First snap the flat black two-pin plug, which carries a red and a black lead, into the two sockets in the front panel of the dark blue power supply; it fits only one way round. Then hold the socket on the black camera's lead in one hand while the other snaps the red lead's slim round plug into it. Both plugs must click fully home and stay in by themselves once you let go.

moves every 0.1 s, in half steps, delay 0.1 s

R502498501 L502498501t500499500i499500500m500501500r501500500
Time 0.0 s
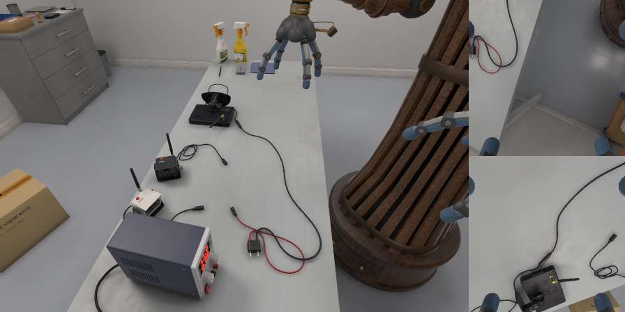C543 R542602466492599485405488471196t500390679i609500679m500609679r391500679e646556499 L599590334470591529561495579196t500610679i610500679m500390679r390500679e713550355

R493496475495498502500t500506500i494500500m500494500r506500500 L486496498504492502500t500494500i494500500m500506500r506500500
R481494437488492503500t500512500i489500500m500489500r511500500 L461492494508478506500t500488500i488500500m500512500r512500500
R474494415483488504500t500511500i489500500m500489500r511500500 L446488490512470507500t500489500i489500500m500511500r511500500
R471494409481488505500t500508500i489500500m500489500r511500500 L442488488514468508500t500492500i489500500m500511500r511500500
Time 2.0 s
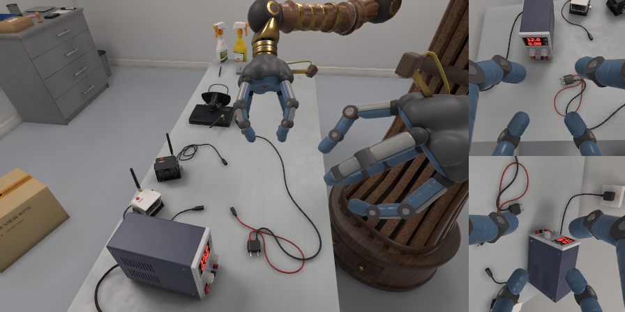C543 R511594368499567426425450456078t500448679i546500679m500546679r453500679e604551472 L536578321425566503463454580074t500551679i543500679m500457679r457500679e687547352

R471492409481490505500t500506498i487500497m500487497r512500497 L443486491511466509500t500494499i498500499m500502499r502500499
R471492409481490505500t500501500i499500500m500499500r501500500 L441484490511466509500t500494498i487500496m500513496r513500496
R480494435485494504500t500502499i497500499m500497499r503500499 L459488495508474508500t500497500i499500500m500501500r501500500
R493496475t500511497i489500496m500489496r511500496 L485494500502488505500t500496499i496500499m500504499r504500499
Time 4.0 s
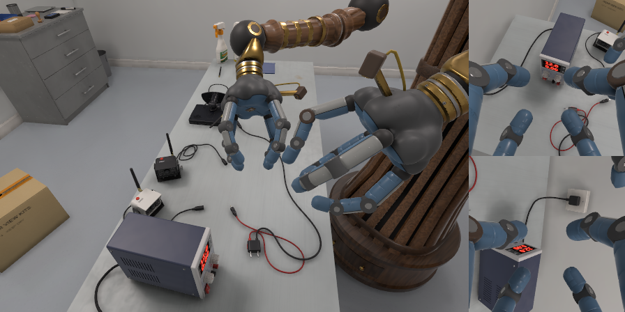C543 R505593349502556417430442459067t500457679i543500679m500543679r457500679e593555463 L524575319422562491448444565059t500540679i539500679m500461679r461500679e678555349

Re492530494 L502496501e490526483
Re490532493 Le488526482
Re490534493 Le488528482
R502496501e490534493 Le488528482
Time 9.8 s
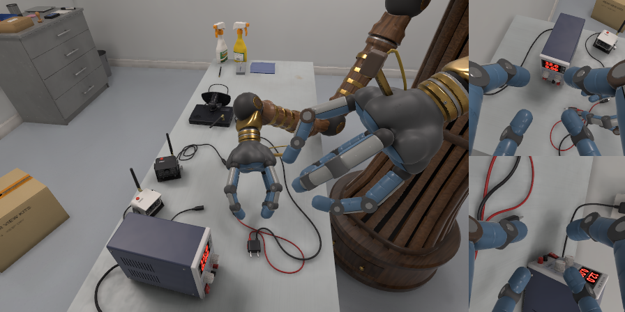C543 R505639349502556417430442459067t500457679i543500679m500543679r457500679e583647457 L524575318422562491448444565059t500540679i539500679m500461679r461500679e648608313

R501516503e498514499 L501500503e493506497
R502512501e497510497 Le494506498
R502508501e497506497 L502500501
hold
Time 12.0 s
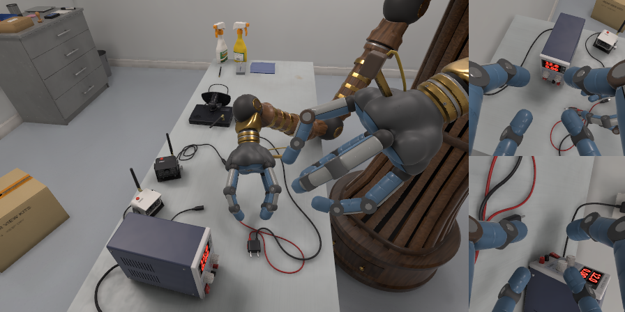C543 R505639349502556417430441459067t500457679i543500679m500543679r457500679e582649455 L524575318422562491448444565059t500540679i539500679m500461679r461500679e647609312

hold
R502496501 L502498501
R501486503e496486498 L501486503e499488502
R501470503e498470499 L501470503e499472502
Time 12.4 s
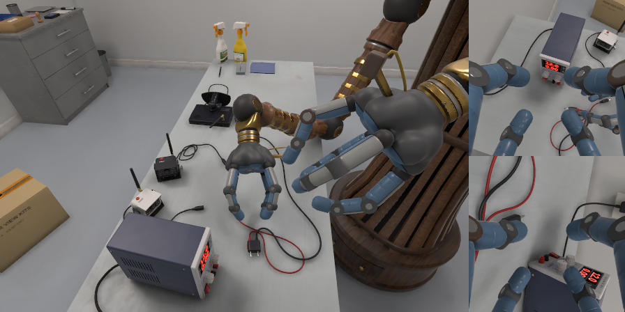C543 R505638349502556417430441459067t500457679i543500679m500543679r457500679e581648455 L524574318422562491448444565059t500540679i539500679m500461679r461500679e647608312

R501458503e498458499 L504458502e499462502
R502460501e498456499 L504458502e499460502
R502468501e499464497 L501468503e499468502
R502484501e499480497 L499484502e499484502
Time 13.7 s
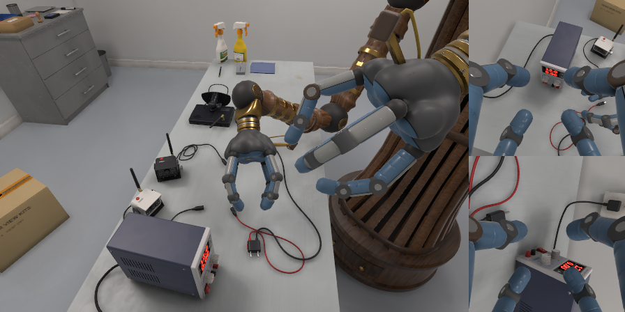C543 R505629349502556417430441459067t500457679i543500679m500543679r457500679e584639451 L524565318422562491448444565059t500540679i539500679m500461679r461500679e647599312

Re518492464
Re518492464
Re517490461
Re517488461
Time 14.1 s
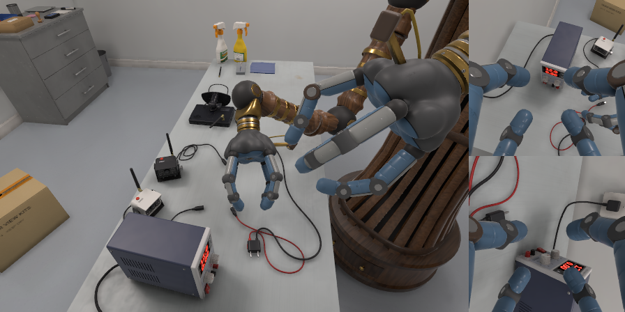C543 R505629349502556417430441459067t500457679i543500679m500543679r457500679e589637443 L524565318422562491448444565059t500540679i539500679m500461679r461500679e647599312

Re517486460
Re517484460
Re516482459
Re516480459
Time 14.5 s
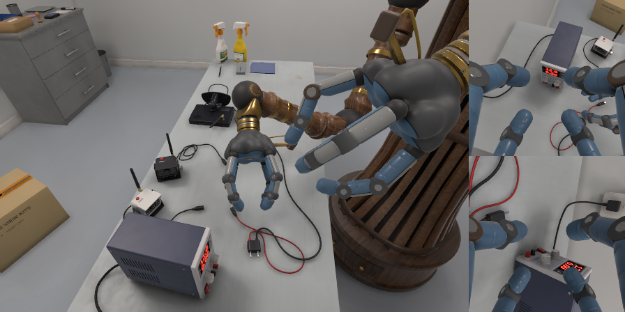C543 R505629349502555417430441459067t500457679i543500679m500543679r457500679e594635435 L524565318422562491448444565059t500540679i539500679m500461679r461500679e647599312

Re516478457
Re516474457
Re514474456
Re514472456
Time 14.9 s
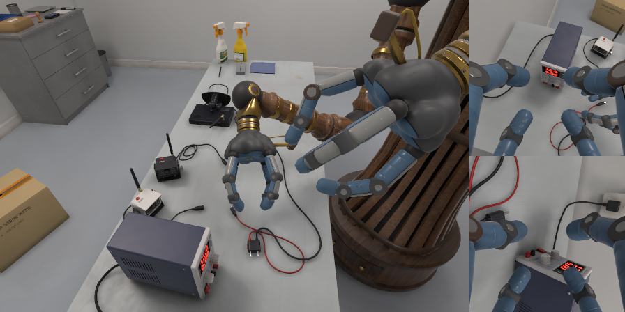C543 R505629349502555417430441459067t500457679i543500679m500543679r457500679e598630426 L524565318422562491448444565059t500540679i539500679m500461679r461500679e647599312

Re513468455
R499496502e513464455
Re512464457
Re509468463
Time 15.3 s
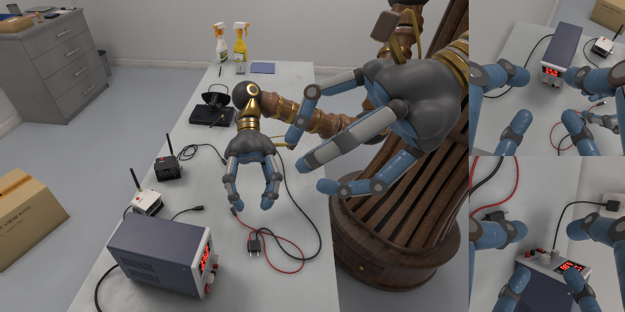C543 R505629349502555417430441459067t500457679i543500679m500543679r457500679e602623416 L524565318422562491448444565059t500540679i539500679m500461679r461500679e647599312

R502498501
hold
hold
R500498504
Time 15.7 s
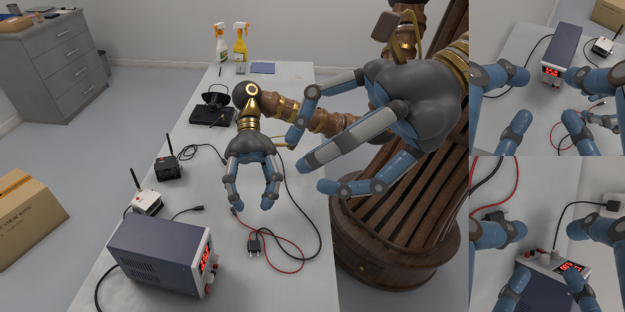C543 R505629349502556417430441459067t500457679i543500679m500543679r457500679e603621414 L524565318422562491448444565059t500540679i539500679m500461679r461500679e647599312

Re490512518
Re482526536
Re480530541
Re480530541
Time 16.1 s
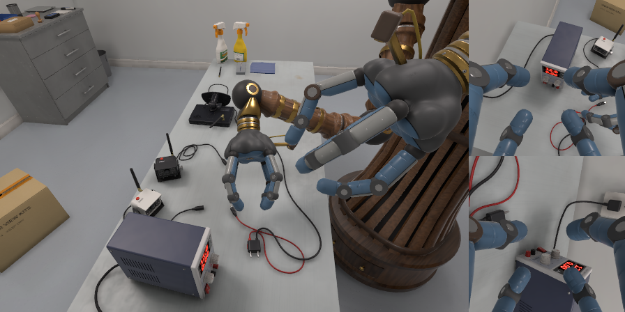C543 R505629349502556417430442458067t500457679i543500679m500543679r457500679e600626420 L524565318422562491448444565059t500540679i539500679m500461679r461500679e647599313

Re480528541
Re478524541
Re478522541
Re478520541
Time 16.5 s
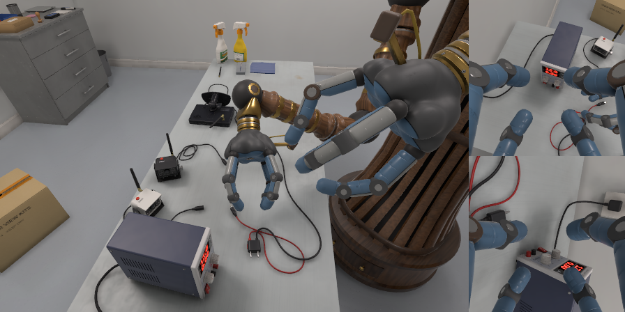C543 R505629349502556417430442458067t500457679i543500679m500543679r457500679e596632429 L524565318422562491448444565059t500540679i539500679m500461679r461500679e647599312

Re479516539
Re484510528
hold
R502498501
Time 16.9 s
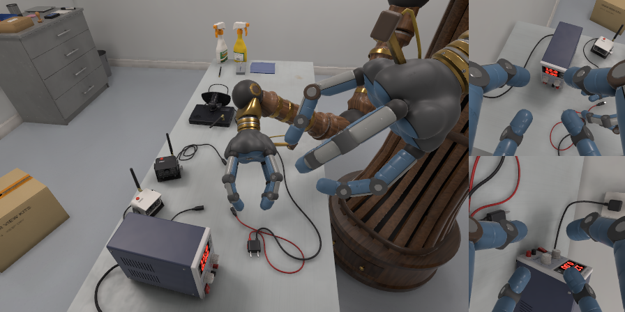C543 R505629349502556417430442459067t500457679i543500679m500543679r457500679e593635435 L524565318422562491448444565059t500540679i539500679m500461679r461500679e647599312

hold
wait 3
R499496502
R498490499499500502500
R497484497e488496502
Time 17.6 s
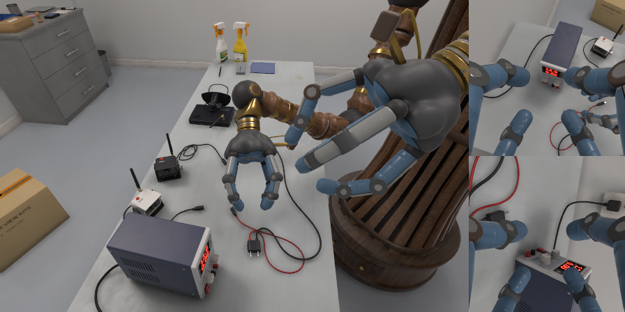C543 R504628349502556417430441459067t500457679i543500679m500543679r457500679e593634435 L524565318422562491448444565059t500540679i539500679m500461679r461500679e647599312

R493478495497500503500e484496506
R492474494496502505500e484496506
R490470493496502505500e482494506
R491464492496500505500e478492506
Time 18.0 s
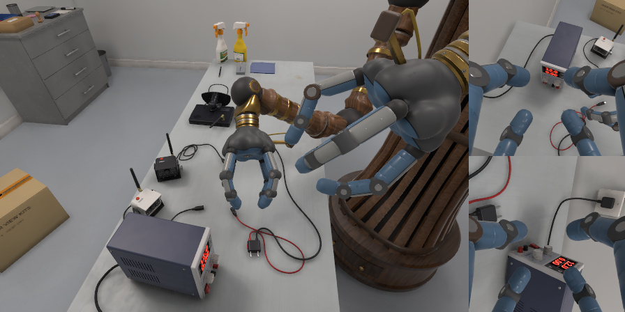C543 R503624347500554416432439460067t500457679i543500679m500543679r457500679e590634436 L524565318422562491448444565059t500540679i539500679m500461679r461500679e647599312

R490460489495500507500e475490507
R488458488494500508500e474492510
R490454489492500508500e471492512
R490454489493500506500e468490513
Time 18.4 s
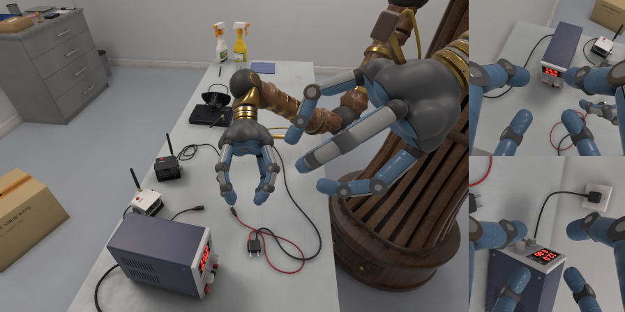C543 R500615344497551414435434463067t500457679i543500679m500543679r457500679e584632438 L524565318422562491448444565059t500540679i539500679m500461679r461500679e647599312

R490454487495500507500e467488516
R492454488494500508500e465490520
R495454487492500508500e466490523
R497458488493500506500e466490524
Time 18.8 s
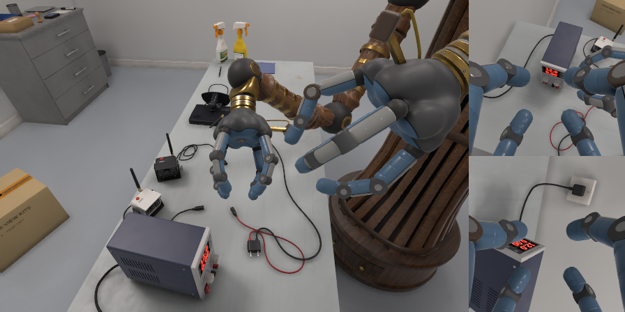C543 R497605341494548412439429465067t500457679i543500679m500543679r457500679e577630443 L524565318422562491448444565059t500540679i539500679m500461679r461500679e647599312

R498462488495498507500e463488525
R499468491495498507500e463490530
R501472492496498505500e464488533
R503478493497498503500e463488534
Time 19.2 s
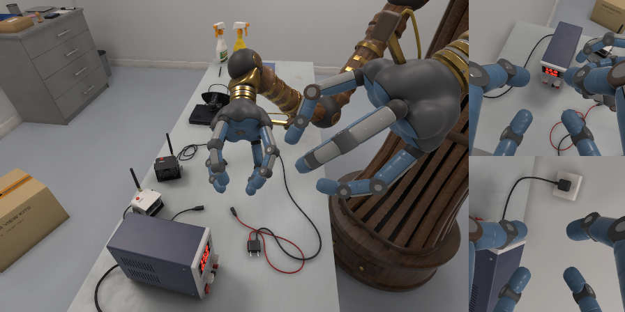C543 R497597338493545411442425467067t500457679i543500679m500543679r457500679e569628449 L524565318422562491448444565059t500540679i539500679m500461679r461500679e647599312

R507486494497498503500e465490537
R509494495499496502500e468490539
R508500497e468488539
R509508499e471490542
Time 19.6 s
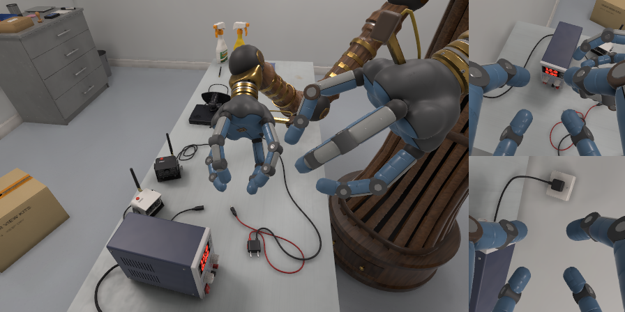C543 R498595336493544411444424467067t500457679i543500679m500543679r457500679e562626458 L524565318422562491448444565059t500540679i539500679m500461679r461500679e647599312

R510516502501498498500e472492545
R509524504502498496500e473490543
R508530506503498497500e475490544
R509536510504498495500e479490543
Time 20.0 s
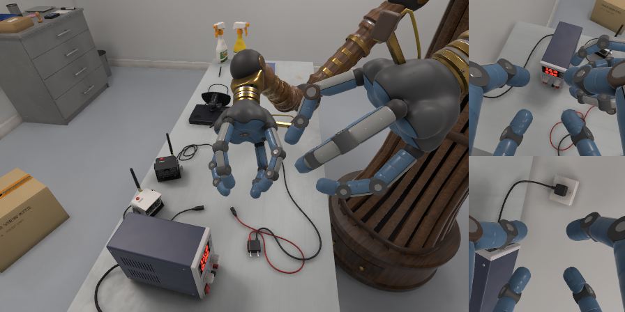C543 R500600336495546411443425465067t500457679i543500679m500543679r457500679e557624468 L524565318422562491448444565059t500540679i539500679m500461679r461500679e647599312

R510540513503498493500e481492544
R511542516505498493500e482492542
R510544517505498493500e483492540
R510546517506500492500e487492540
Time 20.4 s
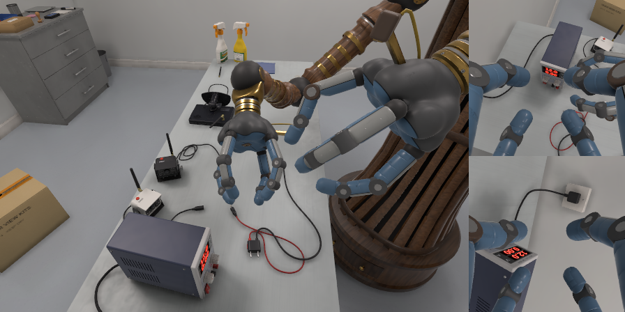C543 R502609338497549413440429462067t500457679i543500679m500543679r457500679e554623479 L524565318422562491448444565059t500540679i539500679m500461679r461500679e647599312

R507548518506500492500e489492536
R509546519505500493500e489494535
R508544521505500493500e493494532
R508542521506500492500e493494527
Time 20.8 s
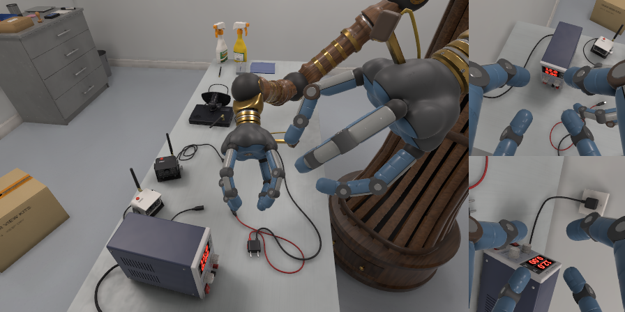C543 R503620343499552415436434460067t500457679i543500679m500543679r457500679e552623487 L524565318422562491448444565059t500540679i539500679m500461679r461500679e647599312

R507538518503502493500e493494525
R506534516503502493500e495494522
R506528516504500495500e496494515
R507524514504500495500e495494511
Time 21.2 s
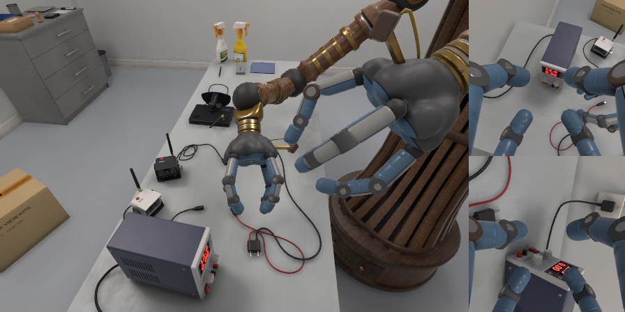C543 R504629346501554416432439460067t500457679i543500679m500543679r457500679e552623493 L524565318422562491448444565059t500540679i539500679m500461679r461500679e647599312

R504518511e496496509
R503510508501500498500e496496505
R503504503501500498500
hold
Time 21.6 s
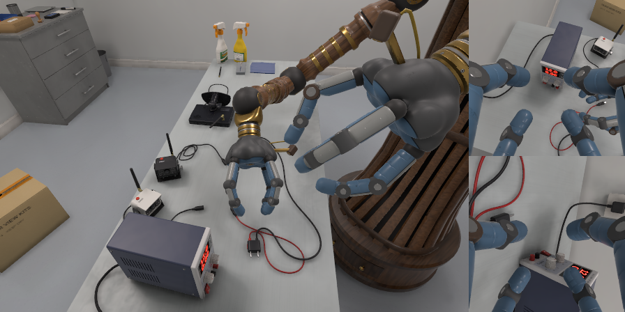C543 R505633349502555417430441459067t500457679i543500679m500543679r457500679e552622495 L524565318422562491448444565059t500540679i539500679m500461679r461500679e647599312

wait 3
R504498502
R504496502
R504496502
hold
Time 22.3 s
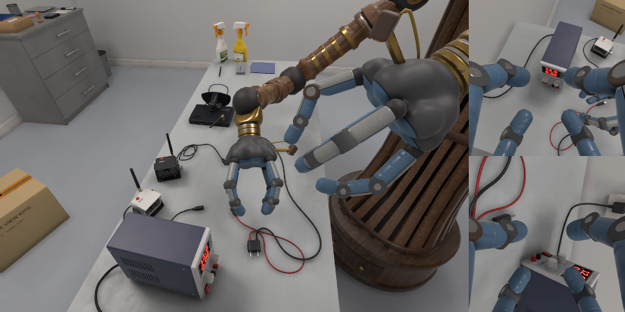C543 R505633349502556417430441459067t500457679i543500679m500543679r457500679e552622495 L524565318422562491448444565059t500540679i539500679m500461679r461500679e647599312

hold
L502500501
R502510501e497508497 L502510501e499510502
R502524501e497524497 L502524501e498526499
R502534501e495534496 L502534501e498536499
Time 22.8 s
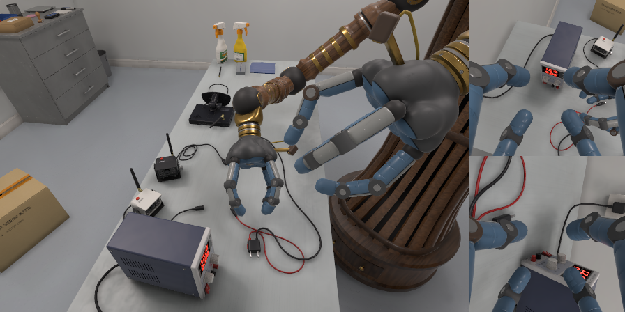C543 R505636349502556417430441459067t500457679i543500679m500543679r457500679e552625496 L524568319422562491448444565059t500540679i539500679m500461679r461500679e647602312

R502532501e498532495 L502532501e497534501
R502518501e498520495 L504518502e497522501
L504504502
hold
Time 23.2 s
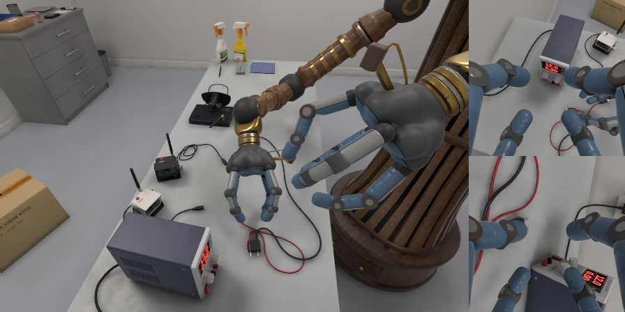C543 R505641349502556417430441459067t500457679i543500679m500543679r457500679e551630496 L524573319422562491448444565059t500540679i539500679m500461679r461500679e647607312

hold
hold
hold
R503514477t500495500i505500500m500505500r494500500
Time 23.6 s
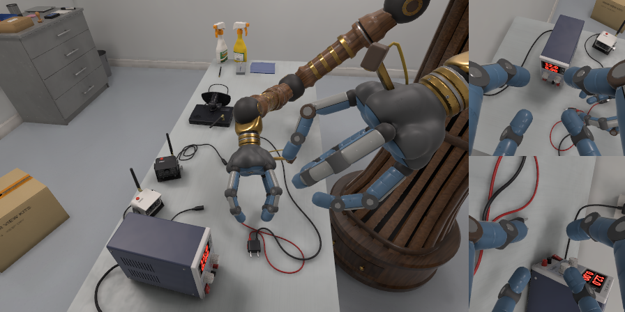C543 R505641349502556417430441459067t500457679i543500679m500543679r457500679e551630496 L524573319422562491448444565059t500540679i539500679m500461679r461500679e647607312

R505528454t500493500i507500500m500507500r492500500
R504534450
R503532458
R503530473
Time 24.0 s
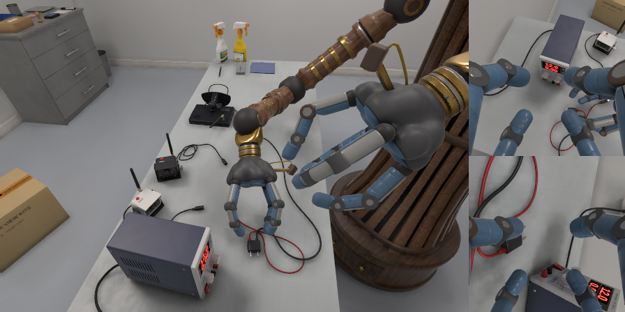C543 R506648339503556417430442458080t500450679i550500679m500550679r450500679e551630488 L524573318422562491448444565059t500540679i539500679m500461679r461500679e647607312

R503524488i501500500m500501500
R502520496
R503514497
R503506499
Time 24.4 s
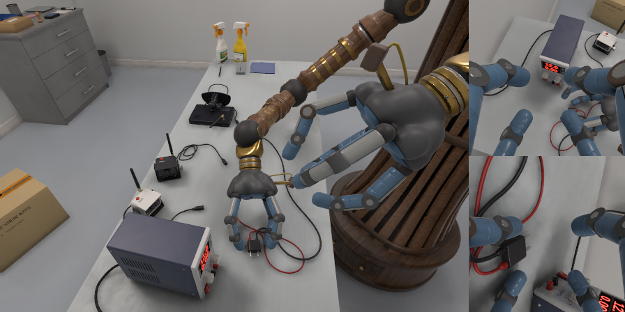C543 R506653337503556417430441459081t500450679i551500679m500551679r449500679e553631486 L524573319422562491448444565059t500540679i539500679m500461679r461500679e647607312

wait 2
R502500501
Rt500502500i497500500m500497500r503499500
R501502503t500504500i495500500m500495500r505499500
Ri495500500m500495500
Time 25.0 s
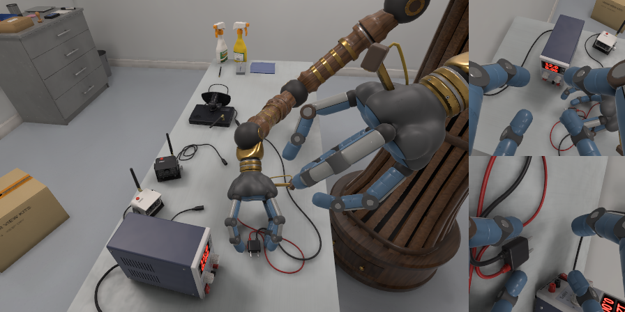C543 R506653337502556417430441459079t500451678i549500679m500549679r451500679e553632486 L524573318422562491448444565059t500540679i539500679m500461679r461500679e647607312

R501502503t500504500i495500500m500495500r505499500
R503502503t500504500i495500500m500495500r505500500
R503502503t500504500i495500500m500495500r504500500
R502502501t500504501i494500500m500494500r504499501
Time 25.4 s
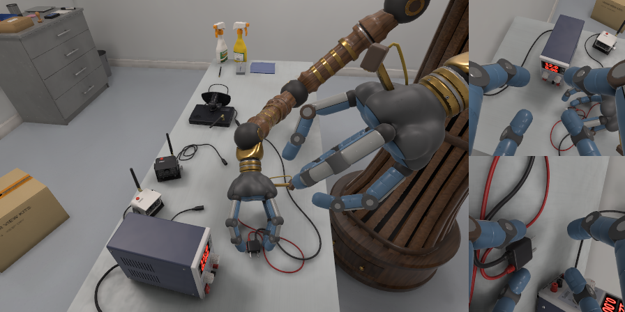C543 R506654337502556417430441459067t500457678i543500679m500543679r458501679e553632486 L524573318422562491448444565059t500540679i539500679m500461679r461500679e647607312

R501502503t500504501i494500500m500494500r504499501
R501502503t500505500i494500500m500494500r505499500
R501504503t500506500i494500500m500494500r506499500
Rt500506500i494500500m500494500r506499500
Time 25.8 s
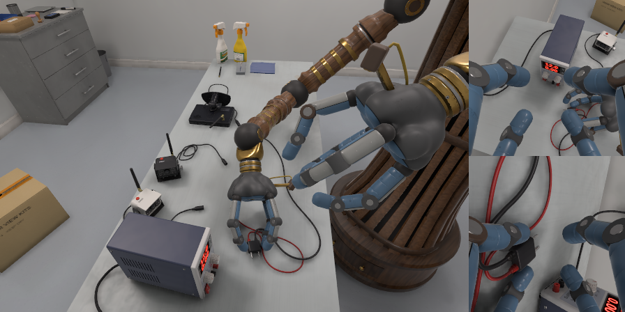C543 R506655338502556417430442459055t500462679i536500679m500536679r463501679e554632487 L524573318422562491448444565059t500540679i539500679m500461679r461500679e647607312

R503502503t500505500i494500500m500494500r500499500
R501502503t500500499i494500499m500494499e496496500
R501502503i494500499m500494499
Ri495500500m500495500
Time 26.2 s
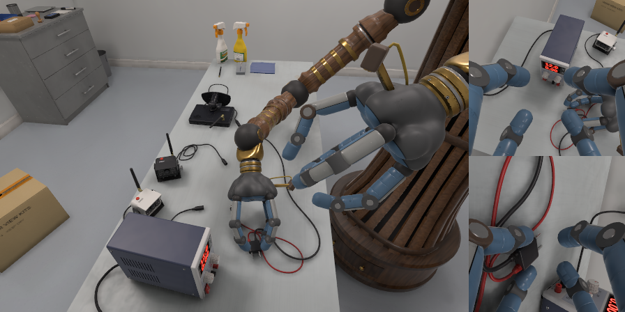C543 R506655338502556417430442459045t500465679i529500679m500529679r465503679e553632487 L524573318422562491448444565059t500540679i539500679m500461679r461500679e647607312

Ri496500500m500496500r499497500
Ri495500500m500495500 L502498501
Ri495500500m500495500
Ri495500500m500495500
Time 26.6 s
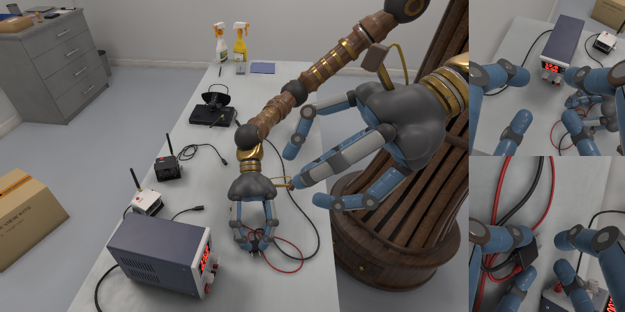C543 R506655338502556417430441459039t500465678i523500679m500523679r465503679e553632487 L524573318422562491448444565059t500540679i539500679m500461679r461500679e647607312

Ri495500500m500495500
Ri495500500m500495500
Ri495500500m500495500
Ri494500500m500494500
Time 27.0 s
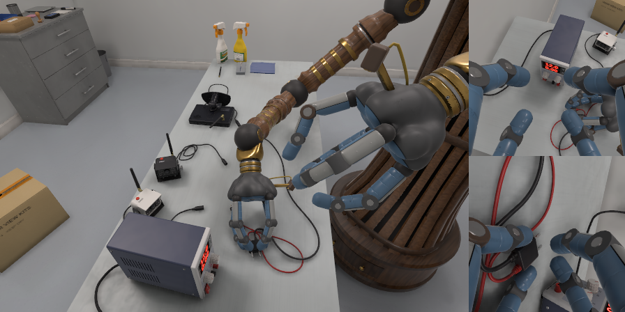C543 R506655338502556417430441459033t500465678i517500679m500517679r465503679e553632487 L524573318422562491448444565059t500540679i539500679m500461679r461500679e647607312

Ri494500499m500494499
Ri494500499m500494499
Ri494500500m500494500
hold
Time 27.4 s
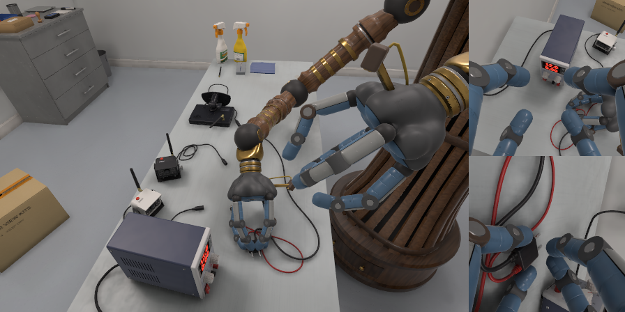C543 R506655338502556417430441459028t500465678i512500679m500512679r465503679e553632487 L524573318422562491448444565059t500540679i539500679m500461679r461500679e647607312

Ri493501500m501493500
Ri491501500m501491500
Rr501497500
Rt500506498i487502491m502487491r509497497
